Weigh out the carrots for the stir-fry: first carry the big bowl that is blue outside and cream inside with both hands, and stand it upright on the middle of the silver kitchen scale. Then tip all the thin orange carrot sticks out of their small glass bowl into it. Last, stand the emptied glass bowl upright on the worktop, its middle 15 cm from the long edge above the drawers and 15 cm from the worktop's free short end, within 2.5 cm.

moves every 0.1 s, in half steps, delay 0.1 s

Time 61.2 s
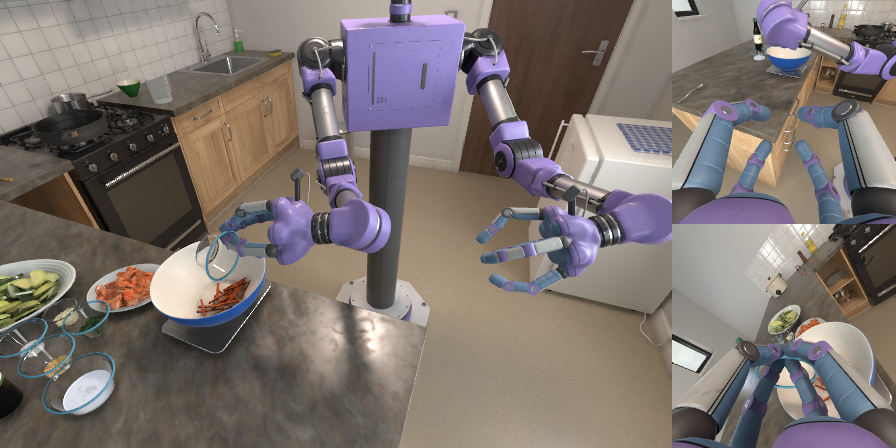C538 R445609382403519516519598496002t500489678i511499678m500511679r490502679 L573621374406534502478433571061t500540679i540501678m500460679r460500678

R533502473485492467500t498521486i471504480r534497473
R532506474485492467500t498521486
R533512476484492465500t498521486
R534516475484492465500t498521487i472504480r535497473
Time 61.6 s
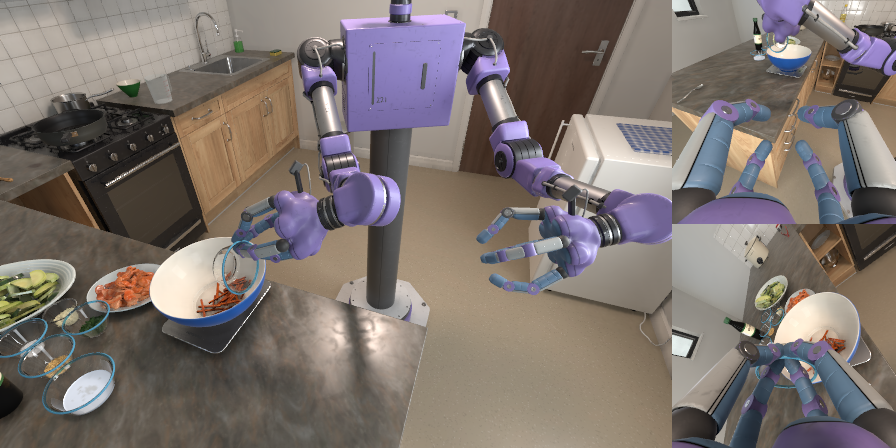C538 R452611377410543508542590488002t500489678i511499678m500511679r490502679 L573621374406534502478433571061t500540679i540501678m500460679r460500678

R536522474485492467500t498521486
R537528476485494467500t498521486r535497472
R537532476485494467500t498521486
R537532476485494467500t498521486
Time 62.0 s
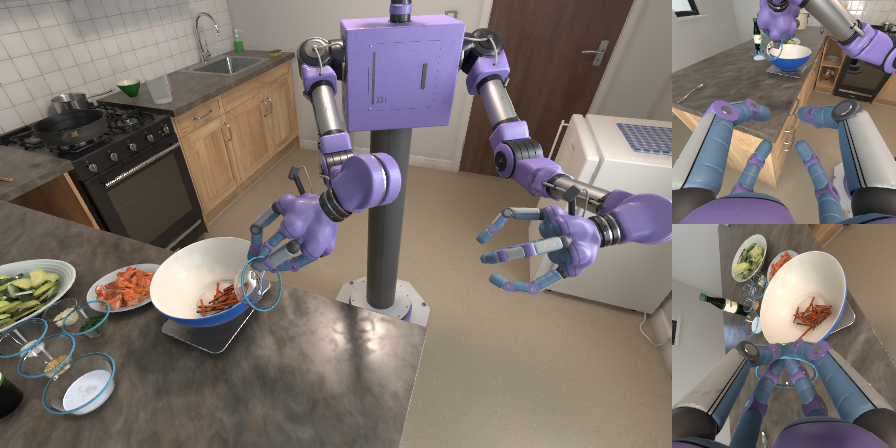C538 R460617371423564497563575481002t500489678i511499678m500511679r490502679 L573621374406534502478433571061t500540679i540501678m500460679r460500678

R538534478486494465500t498521486
R539534479486496465500t498521486
R539534479486496465500t498521486
R539532479484496465500t498521486
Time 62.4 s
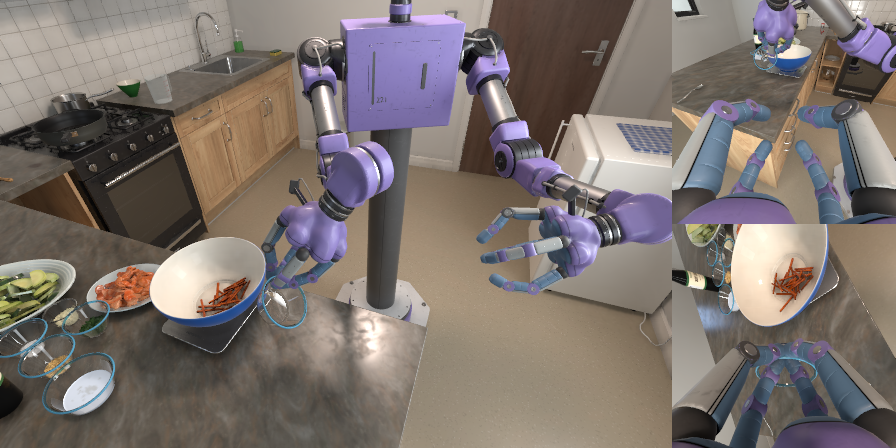C538 R469625366442580488580555477002t500489678i511499678m500511679r490502679 L573621374406534502478433571061t500540679i540501678m500460679r460500678

R540532481485498467500t498521486
R539534484487498466500t498521486r536497471
R537530485486498465500t498521486
R536528488486498465500t498521486
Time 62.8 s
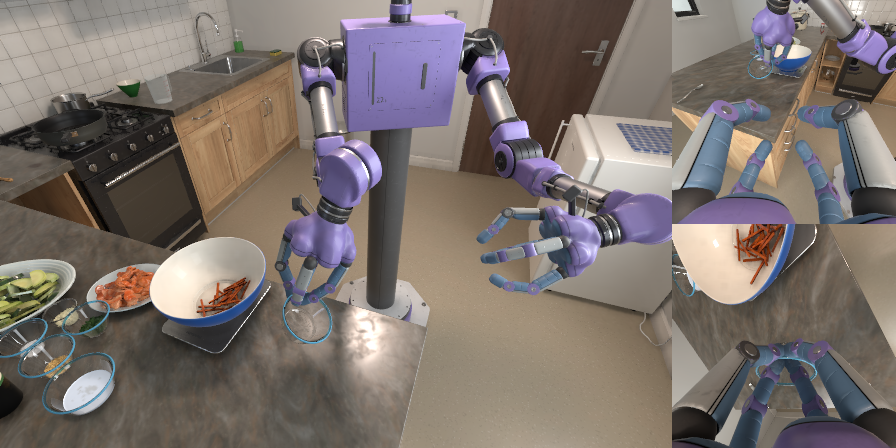C538 R478632362463590478592531474002t500489678i511499678m500511679r490502679 L574621374406534502478433571061t500540679i540501678m500460679r460500678

R537526489488500464500t498521487i472504481m500465474
R532524492488500464500t498521486m500465473
R524520494486500465500t498521486i473504481
R517520498488500464500t498521486
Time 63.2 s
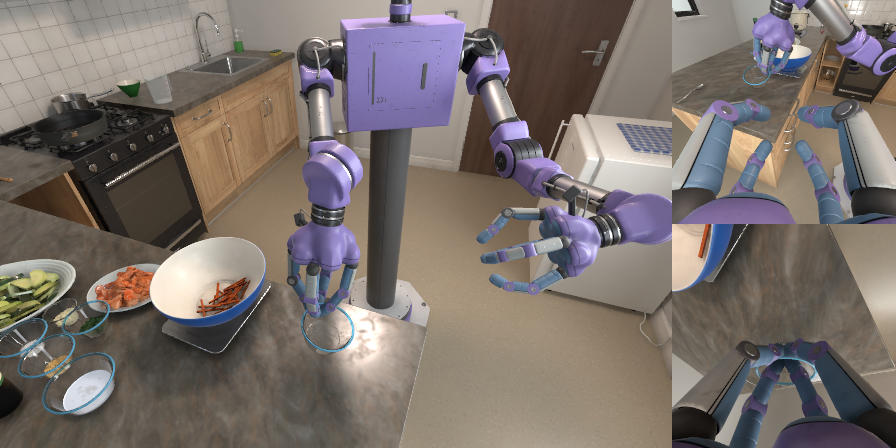C538 R487638359487594469596504472002t500489678i511499678m500511679r490502679 L573621374406534502478433571061t500540679i540501678m500460679r460500678

R512518498488502464500t498521487
R505514502489502465500t498520487
R504518503490502469500t498520487
R503540496494500480500t498520487
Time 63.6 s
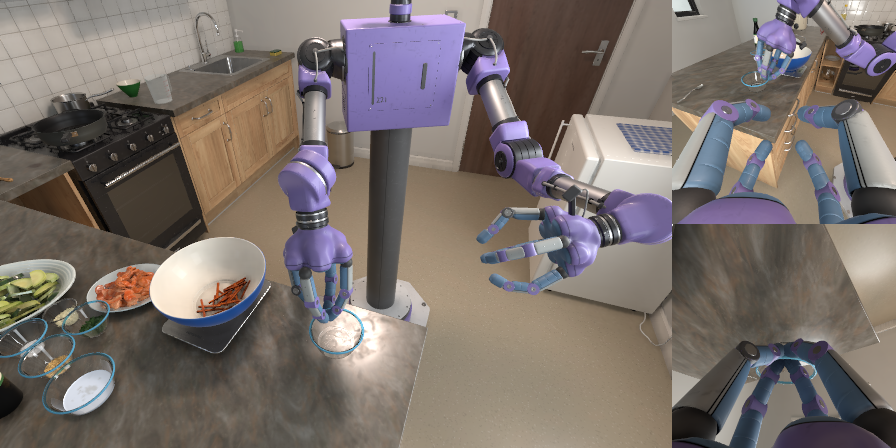C538 R490642359510591461593477472002t500489679i511499678m500511679r490502679 L574621374406534502478433571061t500540679i540501678m500460679r460500678

R504562491t498520487
R506562490499500498500t498520487i473505482
R503548492t498520487m500464473
R502536495t498520487
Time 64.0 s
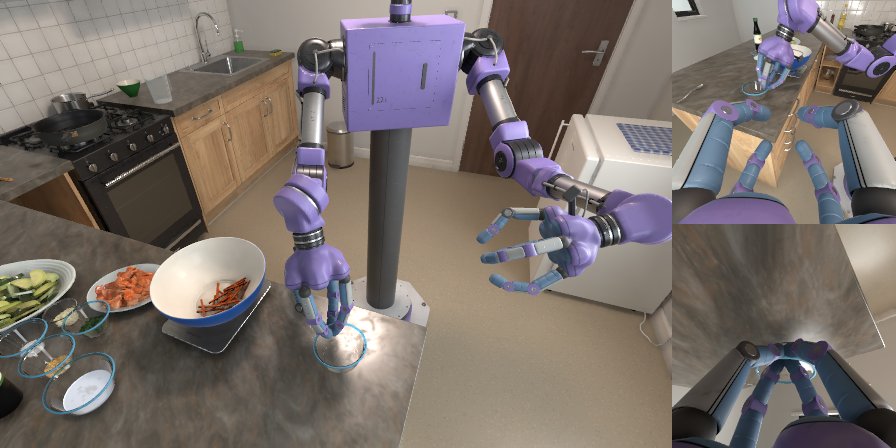C538 R491653357516590460592471472002t500489679i511499678m500511679r490502679 L573621374406534502478433571061t500540679i540501678m500460679r460500678

R503526496t498520487r536497470
R501512497t498520487m500464472
Rt498520487i474505482
Rt498520487
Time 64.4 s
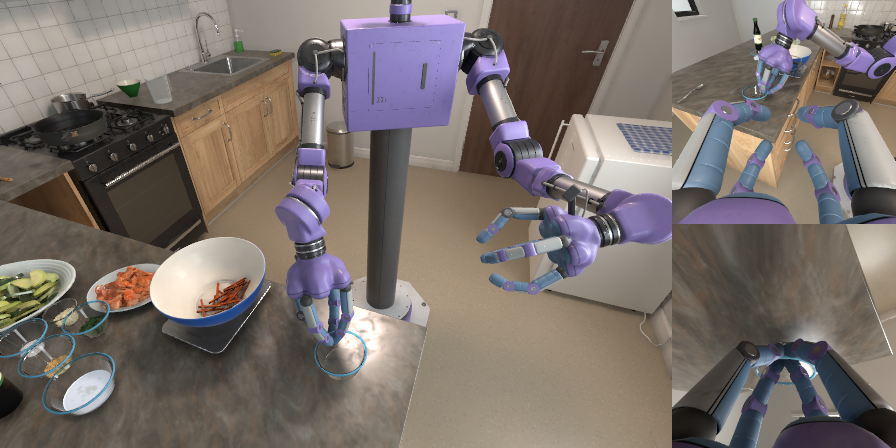C538 R491657356516590459592471472002t500489679i511499678m500511679r490502679 L573621374406534502478433571061t500540679i540501678m500460679r460500678

R500502500t498520487
R500504500t498518488i476504484m500467475r534497473
Rt499508496i489502494m500484491r516499490
Rt500499500i501500500m500501500r499500500
Rt500497500i503500500m500502500r498500500
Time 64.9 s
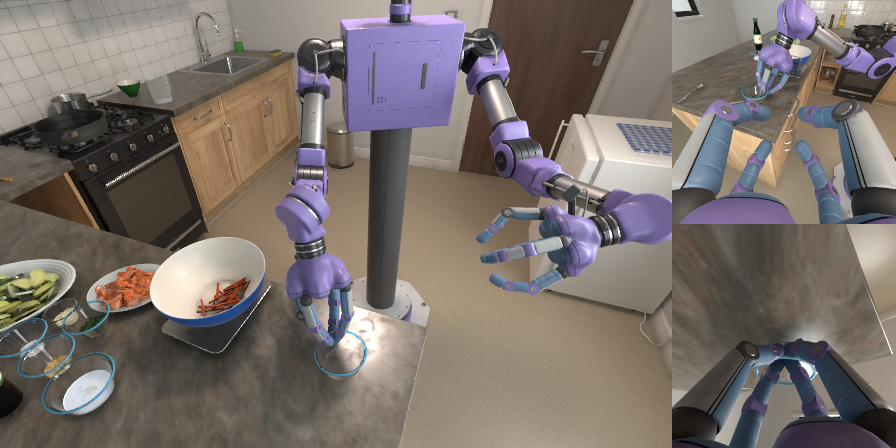C538 R492657356516590459592471472004t500488679i512499678m500512679r489502679 L573621374406534502478433571061t500540679i540501678m500460679r460500678

Rt500496499i504500499m500504499r497500499
Rt500487500i513501500m501511500r487499499
Rt500487500i514501500m501511499r488498499
R500500500499500498500t500492500i509501501m500509500r490498500
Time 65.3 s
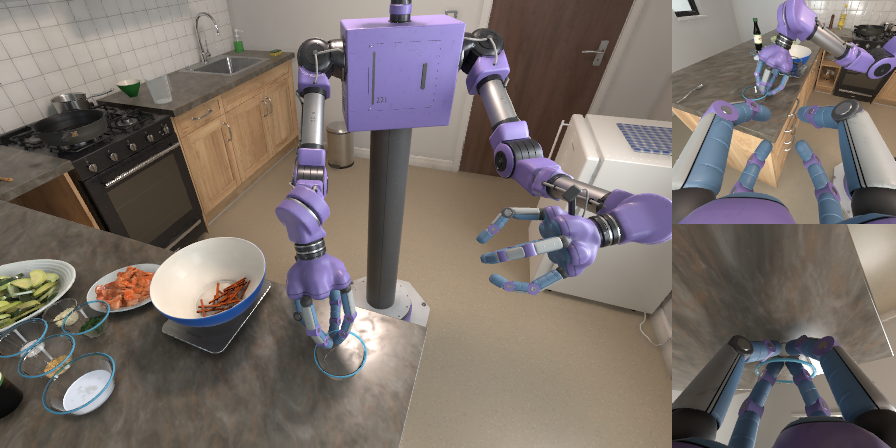C538 R492658356516590459592471472021t500479679i520500678m500519679r481502678 L573621374406534502478433571061t500540679i540501678m500460679r460500678

Rt500498500
hold
R500498500t500497500i503500500m500504500r496500500
R499486503t500492500i507500500m500508500r492500500
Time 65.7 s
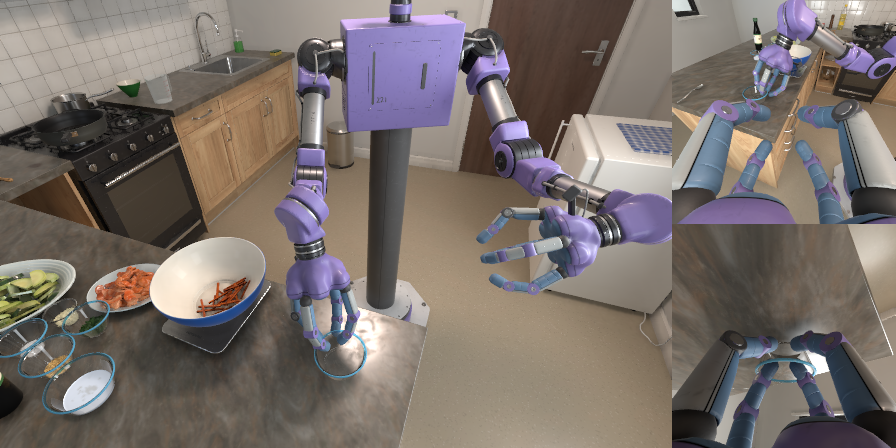C538 R492658356516590459591471472032t500474679i526500679m500526679r474500678 L573621374406534502478433571061t500540679i540501678m500460679r460500678

R497470506i507500500
R497452508
R497440511
R496430518
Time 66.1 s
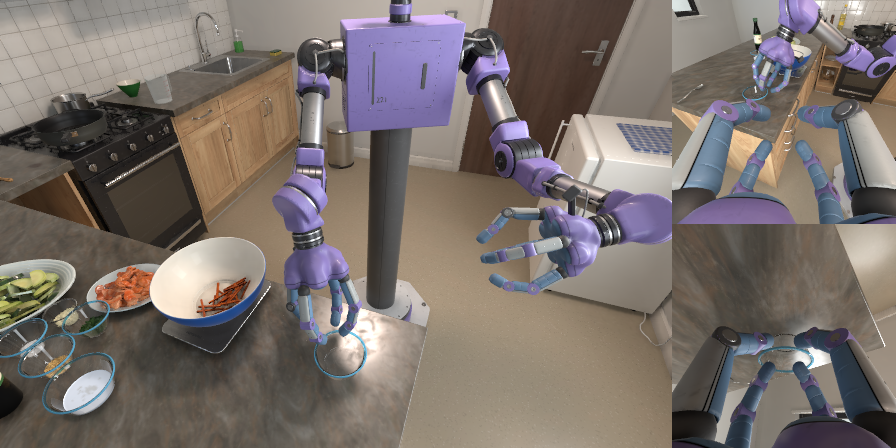C538 R491650358516590459591470472047t500466679i533500679m500533679r467500678 L573621374406534502478433571061t500540679i540501678m500460679r460500678

R494424528
R495426541
R496432552
R497440563
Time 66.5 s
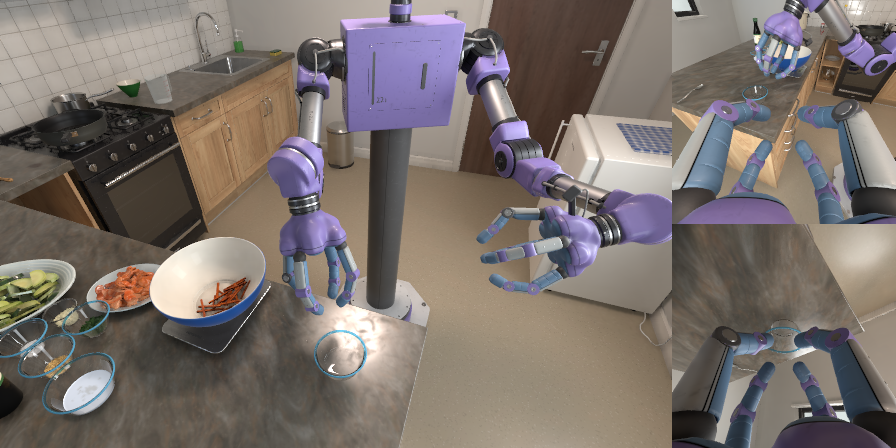C538 R490635365516589458591471472048t500466679i534500679m500533679r466500678 L574621374406534502478433571061t500540679i540501678m500460679r460500678

R497448567
R498468551
R498488522
hold
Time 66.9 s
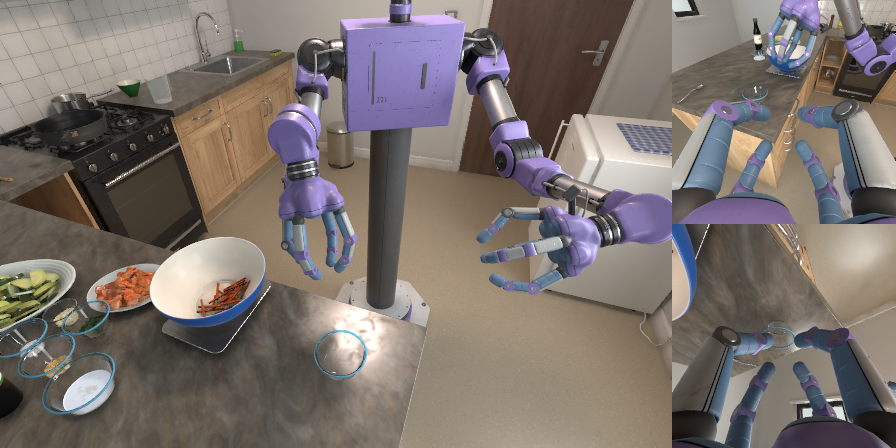C538 R489625377516589458591471472048t500466679i534500679m500533679r466500678 L573621374406534502478433571061t500540679i540501678m500460679r460500678

hold
hold
hold
hold
R501500502
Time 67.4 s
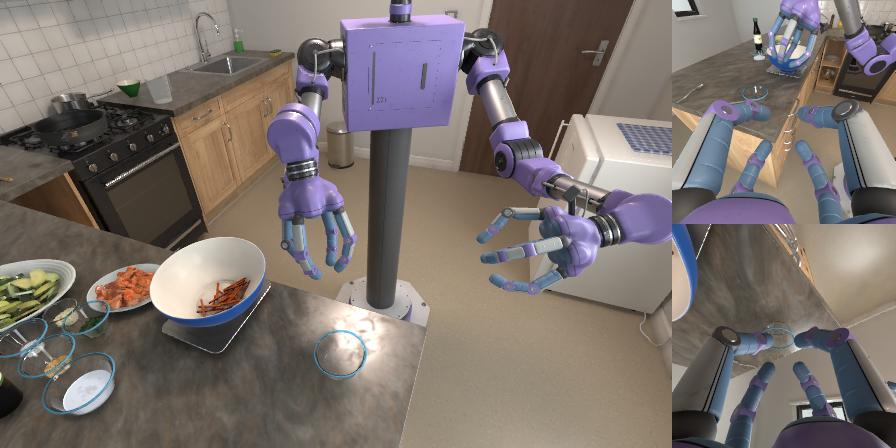C538 R489625376516590459591471472048t500466679i534500679m500533679r466500678 L573621374406534502478433571061t500540679i540501678m500460679r460500678

hold
hold
hold
hold
hold
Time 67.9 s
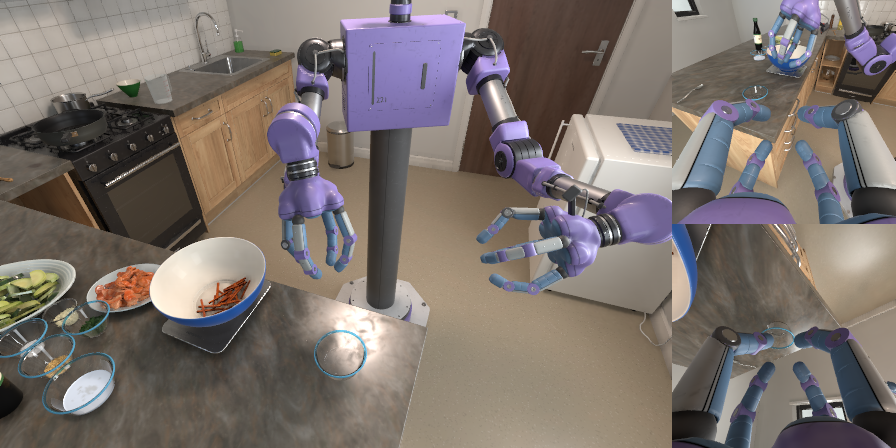C538 R489625377516590459591471472048t500466679i534500679m500533679r466500678 L573621374406534502478433571061t500540679i540501678m500460679r460500678

hold
hold
hold
hold
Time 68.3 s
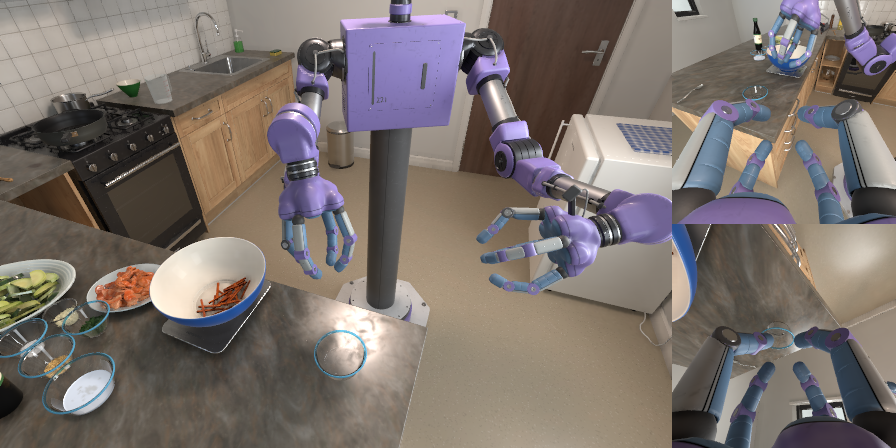C538 R489625377516590459591471472048t500466679i534500679m500533679r466500678 L573621374406534502478433571061t500540679i540501678m500460679r460500678

done
